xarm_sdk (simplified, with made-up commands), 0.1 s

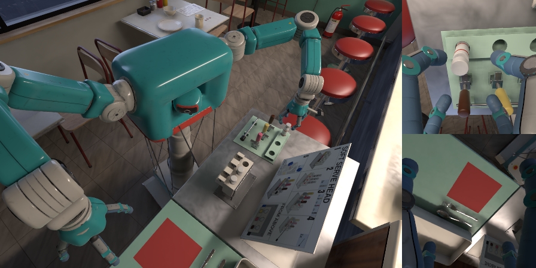R 359 -477 1199, 0 0 -100, 0 100 0, 126, tips 0 -73 123, 72 0 123, 0 72 123, -72 0 123. L 384 354 988, 1 0 -100, 82 -57 1, 66, tips 0 39 123, 40 0 123, 0 -40 123, -40 0 123. Base. Camera 578 -403 1699, -44 43 -79, 66 75 4
right.set_servo_cartesian([359.1, -476.6, 1198.9, 180.0, -0.1, 179.9])
right.set_gripper_position(850)
right.move_thumb(0.0, -72.6, 123.2)
right.move_index(72.4, 0.0, 123.3)
right.move_middle(0.0, 72.4, 123.3)
right.move_ring(-72.4, 0.0, 123.3)
left.set_servo_cartesian([383.6, 353.6, 988.1, 179.6, -0.2, 55.3])
left.set_gripper_position(442)
left.move_thumb(0.0, 39.2, 123.0)
left.move_index(39.6, 0.0, 123.0)
left.move_middle(0.0, -39.7, 123.0)
left.move_ring(-39.5, 0.0, 123.0)
base.move(0.0, 0.0, 0.0)

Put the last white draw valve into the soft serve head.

right.set_servo_cartesian([359.3, -476.8, 1198.9, 180.0, -0.1, 179.9])
left.set_servo_cartesian([383.1, 367.3, 984.4, 179.7, -0.3, 55.3])
left.set_gripper_position(444)
left.move_thumb(0.0, 39.3, 123.0)
left.move_index(38.9, 0.0, 123.2)
left.move_middle(0.0, -40.0, 123.1)
left.move_ring(-39.9, 0.0, 123.0)
base.move(0.1, 0.0, 0.0)
